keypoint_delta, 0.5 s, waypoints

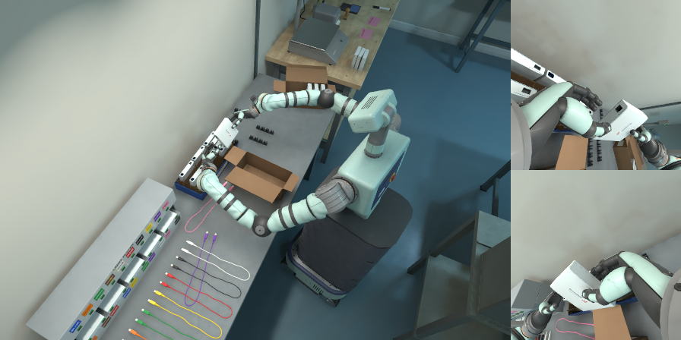R -78 1115 1042, -52 18 -83, -70 47 54, 18, tips 13 23 105, 21 52 106, 5 53 105. L -142 1136 939, 52 -19 83, 70 -47 -55, 33, tips 12 -16 104, 20 -61 105, 5 -62 105. Base. Camera 1348, 3 81 58, 100 -3 0

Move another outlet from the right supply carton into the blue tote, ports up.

R500500500490507507510493491t504516495i498490496m500494498 L523506526488494505499482496t501494500i500505500m500505500 B500500499
